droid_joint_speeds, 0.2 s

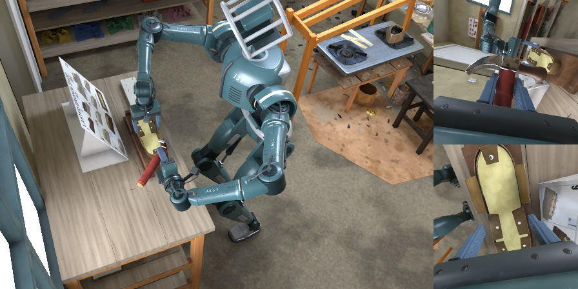R joints 101 20 -103 92 -80 80 -20, 460 -45 122, -1 0 -100, 100 0 -1, 83. L joints 97 63 -113 84 9 71 166, 485 207 250, -1 -100 -4, -4 4 -100, 30. Torso joints 353. Base. Camera 763 1140 1476, -30 -57 -77, -91 40 7

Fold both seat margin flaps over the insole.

[0.02, -0.42, 0.10, -0.34, 0.10, 0.12, 0.09, 0.02, 0.00, 0.00, 0.00, 0.00, 0.00, 0.00, 0.00, 1.00, 0.003, 0.000, 0.000, 0.00]
